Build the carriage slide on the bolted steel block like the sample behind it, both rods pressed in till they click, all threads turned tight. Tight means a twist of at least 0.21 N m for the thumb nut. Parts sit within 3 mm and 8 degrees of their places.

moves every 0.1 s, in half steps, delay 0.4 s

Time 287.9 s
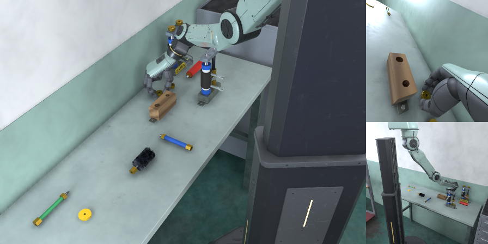C542 R467734559500600500401500486021t520538647i530578649m508579649r486548577e535635504

R514444497498502501500r500500497
R524438495r500501497
R530438495500504500500r500501497
R538434493r500501497
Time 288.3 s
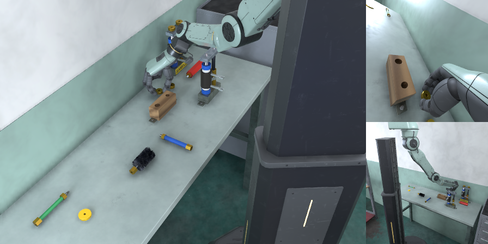C542 R467732559500600500401500486021t520538648i530578649m508579649r486549575e536636502

R546428490499504498500
R552422490497506499500r500501497
R558418490498506501500
R563416490498506501500
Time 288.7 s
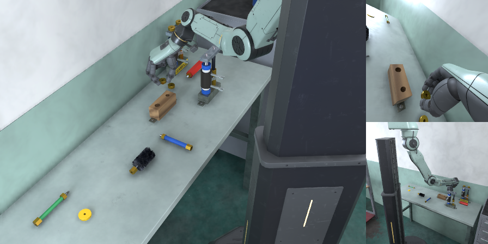C542 R472717558500600501401500488021t520538648i531578649m508579649r486549572e542642494

R563418490497506499500r500501499
R565420489499504498500
R567424489499504498500
R567430489497506499500
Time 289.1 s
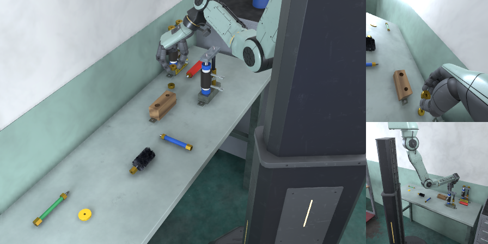C542 R484699556499600501400499492021t520538648i531578649m508579649r486550568e550647486

R567440489
R560464489497504499500
R551490493
R535514495499502498500
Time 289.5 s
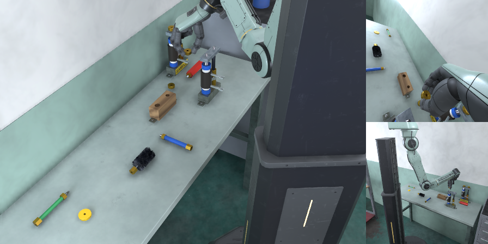C542 R497684553499600501400499496021t520538648i531578649m508579649r486551568e556650481

R518528497
R506522500499500498500
hold
hold
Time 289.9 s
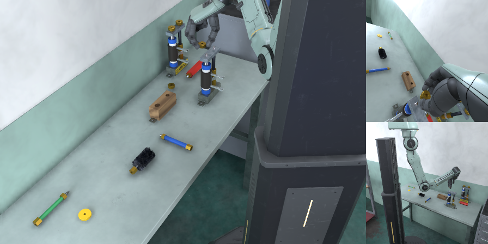C542 R511676551499600500400499500021t520538648i531578649m508579649r486551568e560651479

R500500500
hold
hold
R504504499
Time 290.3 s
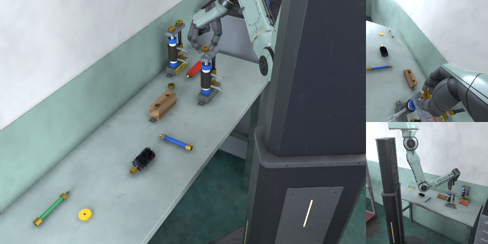C542 R512680551500600500400500500021t520538648i531578649m508579649r486551568e561651477

R507506497
R507508497
R506510498
R502512499
R500510500
R500506500
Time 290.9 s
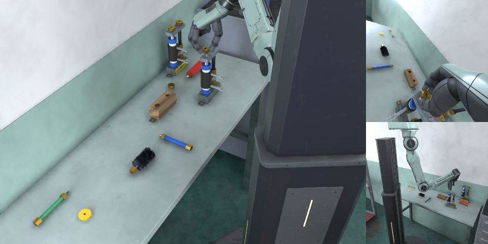C542 R513681550500600500400500500021t520538648i531578649m508579649r486551568e561651476

Rt502514496i499492498m499493498
hold
hold
R496500501500514500500
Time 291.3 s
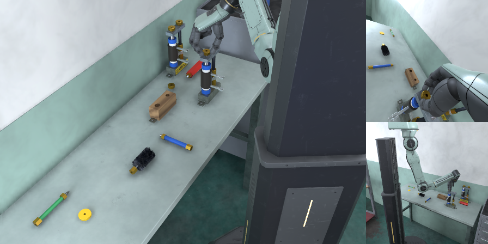C542 R514683550500600500400500500021t520538648i531577649m508579649r486551568e561652475

R492498501500532500500
R492498501500554500500
R494498502500574500500
R496498501502578499500
R496498501502574499500
